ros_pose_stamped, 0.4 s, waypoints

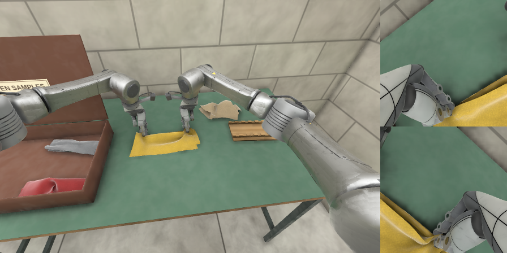R 679 -60 842, -47 -4 -88, 88 7 -47, 0, tips 16 38 135, 26 51 134, 7 51 135, -11 47 60. L 673 133 843, -47 -3 -88, -88 -6 47, 0, tips 18 -45 134, 27 -50 134, 6 -53 135, -11 -47 60. Base. Camera 136 -10 1373, 72 -9 -69, -12 -99 0
right_pose: {position: {x: 0.6793, y: -0.0603, z: 0.8425}, orientation: {x: -0.658, y: -0.713, z: 0.177, w: 0.164}}
right_gripper: {position: 0.0000}
right_thumb: {thumb_x: 0.0163, thumb_y: 0.0377, thumb_z: 0.1351}
right_index: {index_x: 0.0257, index_y: 0.0505, index_z: 0.1344}
right_middle: {middle_x: 0.0069, middle_y: 0.0511, middle_z: 0.1353}
right_ring: {ring_x: -0.0109, ring_y: 0.0470, ring_z: 0.0602}
left_pose: {position: {x: 0.6725, y: 0.1333, z: 0.8426}, orientation: {x: 0.710, y: -0.661, z: -0.165, w: 0.178}}
left_gripper: {position: 0.0000}
left_thumb: {thumb_x: 0.0177, thumb_y: -0.0451, thumb_z: 0.1336}
left_index: {index_x: 0.0267, index_y: -0.0503, index_z: 0.1345}
left_middle: {middle_x: 0.0060, middle_y: -0.0530, middle_z: 0.1355}
left_ring: {ring_x: -0.0106, ring_y: -0.0469, ring_z: 0.0602}
base: {forward: 0.0000, left: 0.0000, turn_left: 0.000}

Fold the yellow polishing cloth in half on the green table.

right_pose: {position: {x: 0.6813, y: -0.0603, z: 0.8429}, orientation: {x: -0.660, y: -0.714, z: 0.172, w: 0.158}}
right_thumb: {thumb_x: 0.0193, thumb_y: 0.0637, thumb_z: 0.1241}
right_index: {index_x: 0.0222, index_y: 0.0435, index_z: 0.1304}
right_middle: {middle_x: 0.0054, middle_y: 0.0436, middle_z: 0.1293}
right_ring: {ring_x: -0.0109, ring_y: 0.0461, ring_z: 0.0617}
left_pose: {position: {x: 0.6735, y: 0.1334, z: 0.8425}, orientation: {x: 0.712, y: -0.662, z: -0.160, w: 0.171}}
left_thumb: {thumb_x: 0.0197, thumb_y: -0.0636, thumb_z: 0.1246}
left_index: {index_x: 0.0223, index_y: -0.0433, index_z: 0.1310}
left_middle: {middle_x: 0.0055, middle_y: -0.0445, middle_z: 0.1295}
left_ring: {ring_x: -0.0106, ring_y: -0.0460, ring_z: 0.0617}
base: {forward: -0.0003, left: -0.0001, turn_left: 0.000}
